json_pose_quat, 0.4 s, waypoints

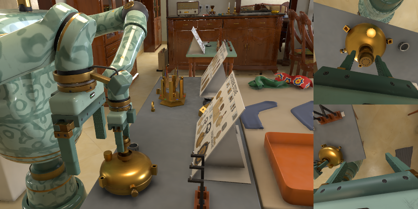R 391 -370 316, 1 0 -100, -1 -100 0, 110. L 350 -69 149, 1 0 -100, -1 100 0, 57. Base. Camera 604 -757 571, -18 91 -38, 98 18 -4
{"right": {"position": [0.391, -0.370, 0.316], "rotation": [0.000, -1.000, 0.004, -0.004], "gripper": 0.110}, "left": {"position": [0.350, -0.069, 0.149], "rotation": [0.003, -0.007, 1.000, 0.001], "gripper": 0.057}, "base": [0.000, 0.000, 0.000]}

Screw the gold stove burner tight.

{"left": {"rotation": [0.003, -0.105, 0.994, 0.000], "gripper": 0.033}}
